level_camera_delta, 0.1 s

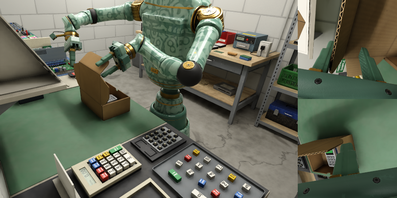R -357 342 962, 11 84 -53, -57 49 66, 0. L -174 292 778, -71 38 -59, 28 92 26, 45. Base. Camera 504, 3 47 88, 100 -5 0

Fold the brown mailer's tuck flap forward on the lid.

R500500500 L516494476524501473499 B500500500
